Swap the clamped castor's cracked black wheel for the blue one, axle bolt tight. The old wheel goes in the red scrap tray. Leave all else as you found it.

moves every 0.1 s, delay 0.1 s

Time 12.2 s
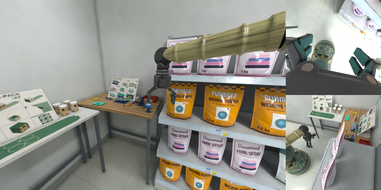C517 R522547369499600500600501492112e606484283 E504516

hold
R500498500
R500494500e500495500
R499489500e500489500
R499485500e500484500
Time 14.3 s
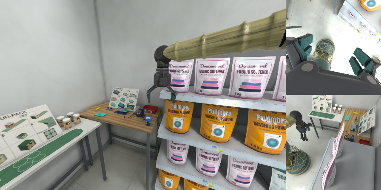C517 R522545369499600500600501492112e606484282 E504516

R500479500e500479500
R499479500e500479500
R499479499e500479500
R499479499e500479500
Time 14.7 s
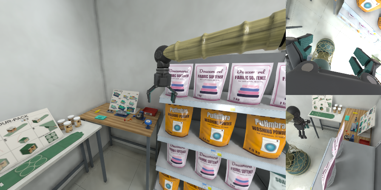C517 R522545369499600500600501492112e606484282 E504516

R500479500e500479500
R500482500e501480501
R500487500e502483502
R500493500e501490501
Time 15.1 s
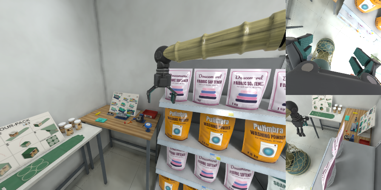C517 R523547369499600500600501492112e606484283 E504516

hold
hold
hold
hold
hold
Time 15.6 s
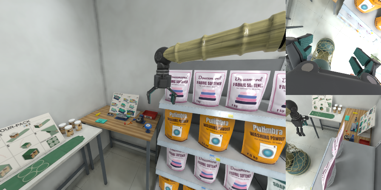C517 R523547369499600500600501492112e606484283 E504516

hold
R499502500
R500507499499499500500e497498500
R501513499497498499500e494497500
R502519498496498499500e492496500
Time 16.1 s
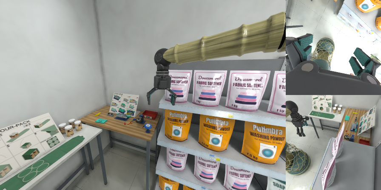C517 R523549369500600499600500493112e606484283 E504516

R502524497495498500500e490495500
R505529496495498500500e488494499
R507533495494497500500e486493499
R510537493493497500500e484493500
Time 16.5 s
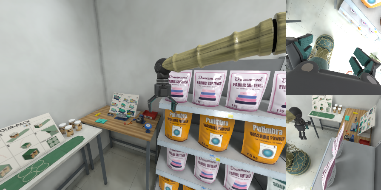C517 R525563368500600490600500497112e600481283 E504516

R513540492493498500500e481492499
R517541491493499500500e479491498
R521541489493500501500e478491497
R525541488493501501500e477490497
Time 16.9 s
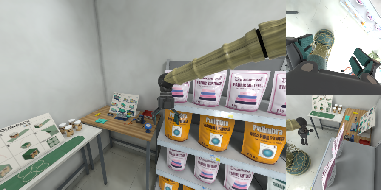C517 R532581364499598480600500499112e592478282 E504516

R529540486494502502500e475490496
R533537485495503502500e474490494
R537534484496504502500e473490494
R540530483498505501500e472490493
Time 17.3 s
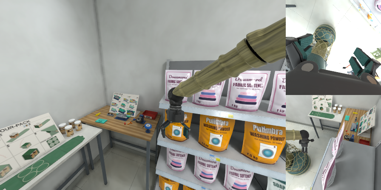C517 R546597358495596472600504494112e581474281 E504516

R542526482500506501500e472490492
R543522481501507500500e471491491
R545518481502508500500e471492491
R546513481504508499500e471492491
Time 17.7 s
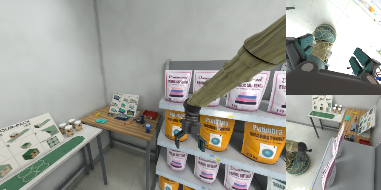C517 R565608350490596473598506484112e571470277 E504516

R546509480505508498500e472492490
R545505479506508497500e472493491
R543502479506508496500e472495491
R541498480506507496500e474495491
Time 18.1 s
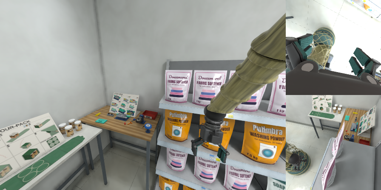C517 R584611341490598483596505472112e560468273 E504516

R538497480506507495500e475496492
R535495481506507495500e476497492
R531494482506506495500e479498493
R527494484505505495500e481498494
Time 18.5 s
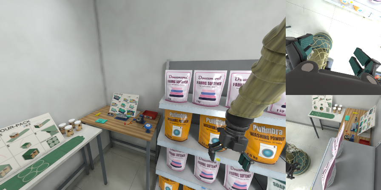C517 R598609334493599492593504463112e554466270 E504516

R522494486504504495500e483498496
R517495489504503496500e486499497
R513495491503503497500e489500497
R509496494e492500498
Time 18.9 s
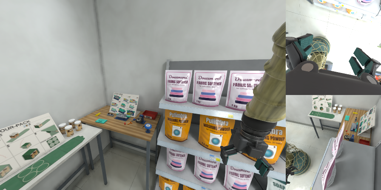C517 R608607328499600500591501458112e547466267 E504516

R504498497500501499500
R501500499500500499500
hold
hold
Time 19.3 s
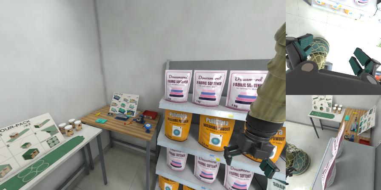C517 R609606327500600500590500457112e546466267 E504516

hold
B500500501
B500500507
B500500517
B500500528
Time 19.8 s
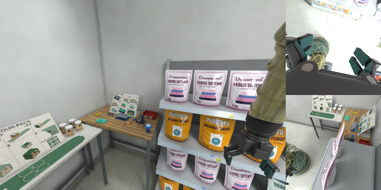C517 R609606327500600500590500457112e545466268 E504516

R498499501 B500500538
B500500547
R499500501 B500500555
R499500501 B500500563
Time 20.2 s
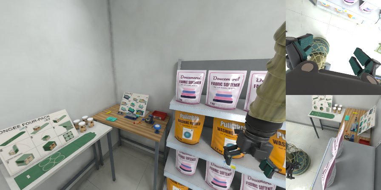C517 R609606327500600500590500457112e545466268 E504516

B500500569
B500500574
B500500578
B500500581
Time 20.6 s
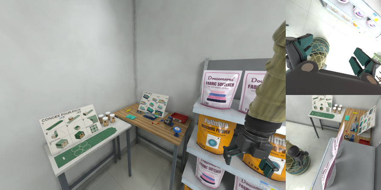C517 R609606327500600500590500457112e544466269 E504516

B500500582
R499500500 B500500581
B500500579
B500500576
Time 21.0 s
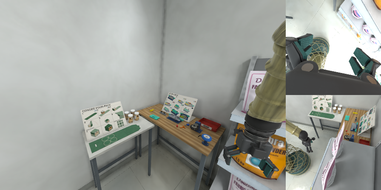C517 R609606327500600500590500457112e546466267 E504516

B500500572
B500500566
B500500560
B500500552
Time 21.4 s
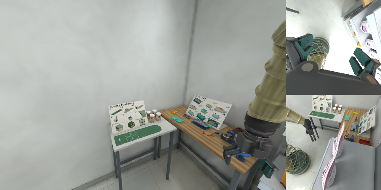C517 R609606327500600500590500457112e544466269 E504516

R501499499 B500500543
B500500533
B500500524
R500500499 B500500513
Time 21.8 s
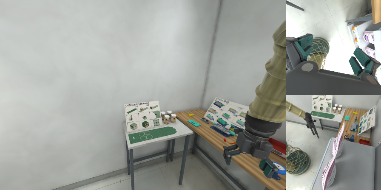C517 R609606327500600500590500457112e546466267 E504516

R501500499 B502500504
B507500500
B514500500
B522500500
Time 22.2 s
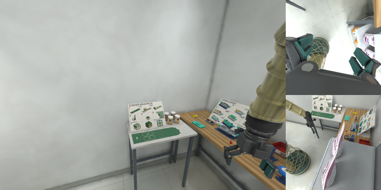C516 R610606327500600500590500457112e546466269 E504516

B531500500
B538500500
B545500500
B552500500
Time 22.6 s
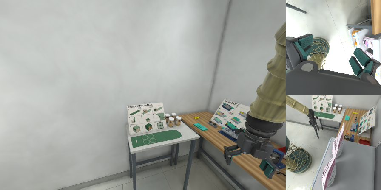C517 R610606327500600500590500457112e546466270 E504516

B557500500
B562500501
B566500501
B569500501
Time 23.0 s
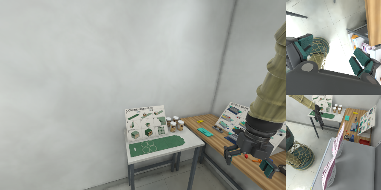C517 R610606327500600500590500457112e546466268 E504516

B571500501
B572500501
B572500501
B571500501
